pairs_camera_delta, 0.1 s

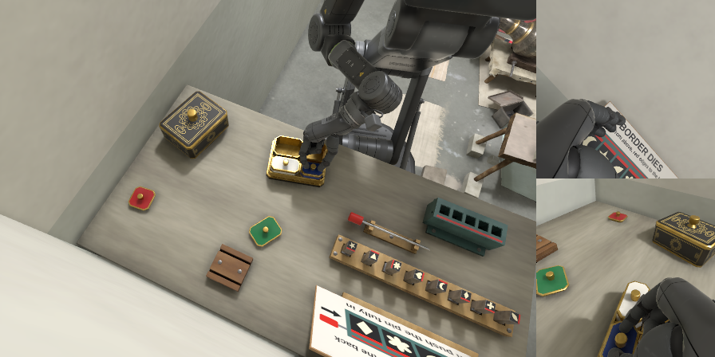R 113 -33 803, -10 81 57, -98 -17 6, 9, tips 16 31 124, 15 65 125, 7 45 63, -10 43 56, -22 41 51. L 612 66 508, -99 10 -9, -13 -89 44, 96, tips 15 12 123, 21 -106 124, 4 -106 125, -13 -107 122, -28 -104 102. Base. Camera 1580, 3 -40 -91

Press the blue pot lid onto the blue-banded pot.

R: position x=-3 y=-1 z=-10 rotation rx=+0.5 ry=-0.6 rz=-1.4 grip=+4 thumb thumb_x=-1 thumb_y=-2 thumb_z=+0 index index_x=-1 index_y=+3 index_z=+0 middle middle_x=+0 middle_y=+0 middle_z=+0 ring ring_x=+0 ring_y=+0 ring_z=+0 little little_x=+0 little_y=+0 little_z=+0 | L: position x=+0 y=+0 z=+0 | base forward=+0 left=+0 turn_left=+0.0
